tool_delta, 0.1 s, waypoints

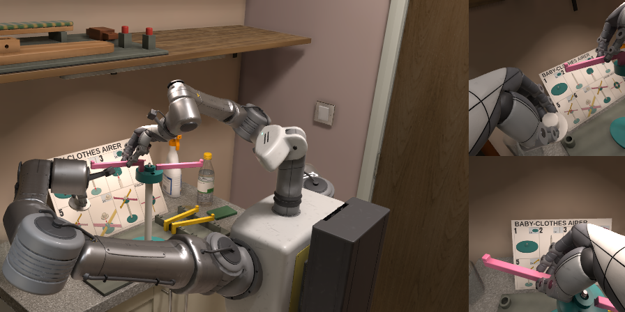R -264 593 1446, -48 84 -25, -48 -2 88, 7, tips 16 38 134, 26 60 136, 7 61 135, -11 47 60. L -351 618 1239, 8 88 46, 57 34 -75, 20, tips 15 -31 134, 26 -66 135, 7 -67 135, -11 -46 60. Base. Camera 922, 3 36 93, 100 -8 0

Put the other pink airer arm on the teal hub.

R497499504499500499493t498514495i498492497m500496498r500500500 L500500500500500499486t499480494i497511496m500507497r500501501 B500500500
